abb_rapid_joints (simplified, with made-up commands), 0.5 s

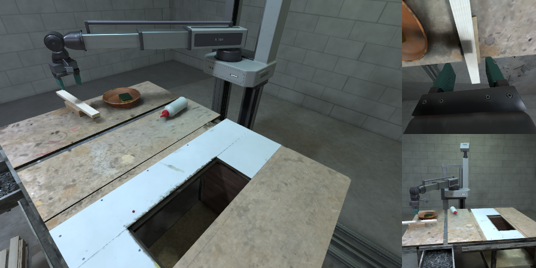R joints 27 208 208 0 -90 -121, 778 -366 139, 0 0 -100, 100 7 0, 63. Torso joints 535. Camera 1059 650 552, -62 -50 -60, -66 75 6
MoveAbsJ [26.7,207.7,207.7,-0.2,-90.2,-120.7], v10, fine, tool0;
g_MoveTo 62.7;
Set_torso [534.7];

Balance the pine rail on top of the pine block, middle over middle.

Set_torso [577.5];
